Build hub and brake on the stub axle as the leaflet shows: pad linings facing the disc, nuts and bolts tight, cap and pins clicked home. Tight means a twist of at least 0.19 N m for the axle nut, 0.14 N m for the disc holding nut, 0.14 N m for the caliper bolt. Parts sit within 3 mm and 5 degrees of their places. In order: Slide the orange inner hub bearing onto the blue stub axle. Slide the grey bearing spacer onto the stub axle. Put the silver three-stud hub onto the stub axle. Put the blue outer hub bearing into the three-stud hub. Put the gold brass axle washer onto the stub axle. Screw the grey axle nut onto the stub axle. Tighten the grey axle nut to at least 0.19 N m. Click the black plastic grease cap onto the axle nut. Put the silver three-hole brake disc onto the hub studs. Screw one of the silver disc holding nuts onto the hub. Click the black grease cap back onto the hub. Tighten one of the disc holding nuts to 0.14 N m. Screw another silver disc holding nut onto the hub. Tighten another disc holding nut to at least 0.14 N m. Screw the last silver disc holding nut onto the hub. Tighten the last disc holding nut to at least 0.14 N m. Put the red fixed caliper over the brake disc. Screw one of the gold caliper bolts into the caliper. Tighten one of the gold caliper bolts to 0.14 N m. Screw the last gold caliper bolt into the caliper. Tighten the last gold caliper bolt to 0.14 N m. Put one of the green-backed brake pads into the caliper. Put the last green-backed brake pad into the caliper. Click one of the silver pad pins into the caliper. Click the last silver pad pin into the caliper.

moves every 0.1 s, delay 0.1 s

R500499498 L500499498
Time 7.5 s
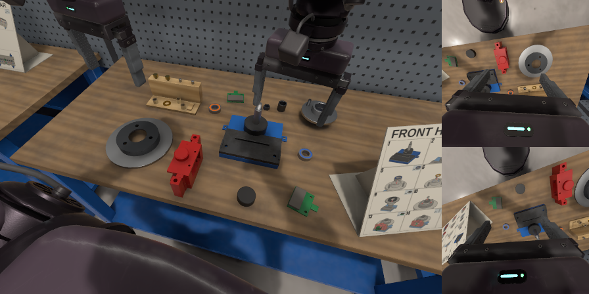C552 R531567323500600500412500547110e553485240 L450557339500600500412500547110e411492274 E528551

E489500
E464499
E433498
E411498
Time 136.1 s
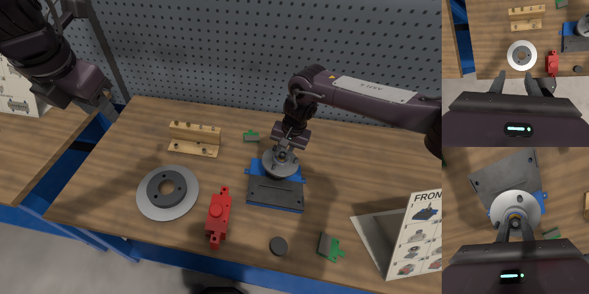C551 R554647359500600500412500547023e592555300 L442570328500596529594510467043e386510258 E500550

hold
R500499499500500500510
hold
hold
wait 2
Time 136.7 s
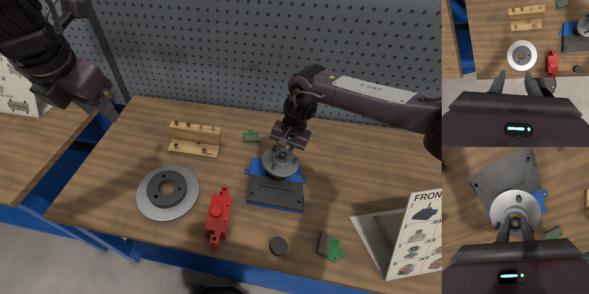C551 R554647359500600500412500548024e592555300 L442570328500596529594510467043e386510258 E500550

hold
R501500498500496500500
R501499498500476500500
R501499498500454500500e495491503
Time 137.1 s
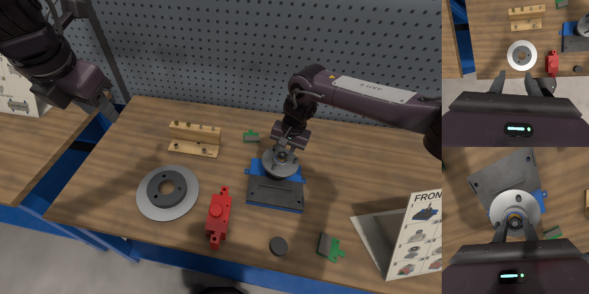C551 R554647359500600500409500541033e592554300 L442570328500596529594510467043e386510258 E500550

R500499498500445500500
R500499499501443500500
R500500498500443500500e493489503
R501499499500443500500
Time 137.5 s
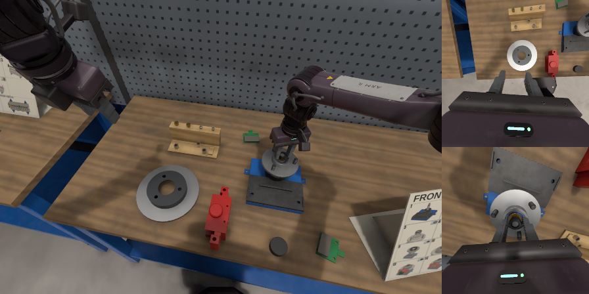C551 R554647359500600500408500461033e591549300 L442571328500596529594510467043e386511258 E500550

R500499499500443500500
R500499498500443500500e491487503
R500499498500443500500
R501499499500443500500e495497502
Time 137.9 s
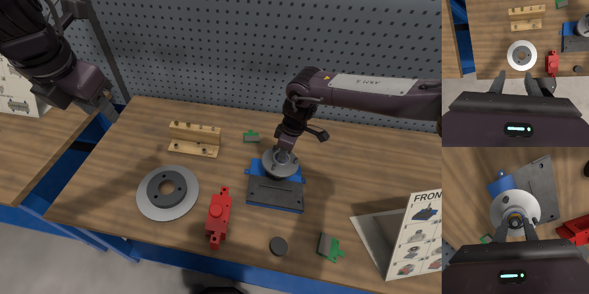C551 R554647359500600500471500404033e588543301 L442571328500596529594510467043e386510258 E500550

R500499499500443500500e498501501
R501500499500443500500e498501501
R501499499501443500500e498500501
R501499498501443500500e499503501
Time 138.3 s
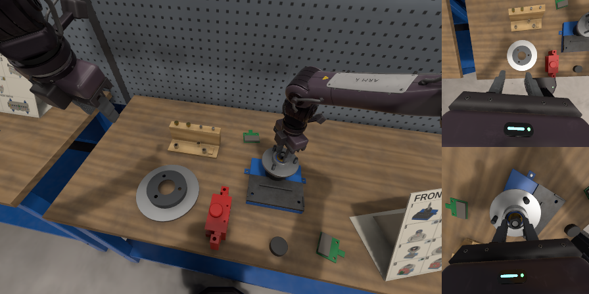C551 R554647359500600500555500416033e588543301 L442571328500596529594510467043e386510258 E500550

R500499498500443500500e497504502
R500500498500443500500
R500500499500443500500e496501502
R500499499500443500500e499504501
